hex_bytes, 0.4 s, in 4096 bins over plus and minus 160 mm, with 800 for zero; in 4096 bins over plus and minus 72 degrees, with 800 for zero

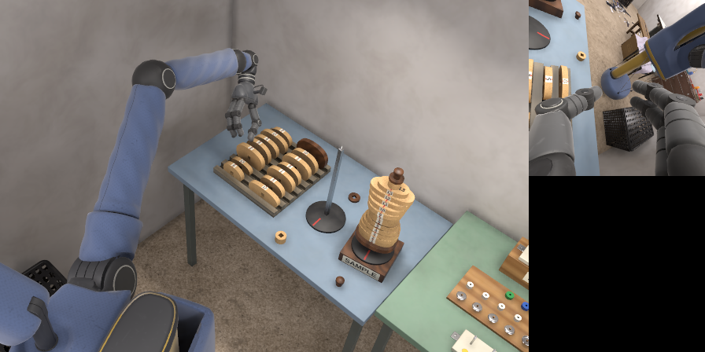R 19 1347 1457, 0 54 -84, -66 -64 -41, 49, tips 0 -37 176, 15 35 178, -15 35 178. Base. Camera 1645, 5 73 68, 100 -7 0

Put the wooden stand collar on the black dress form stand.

A833F48268D58817AEAD3800800800800800800800800800800800800
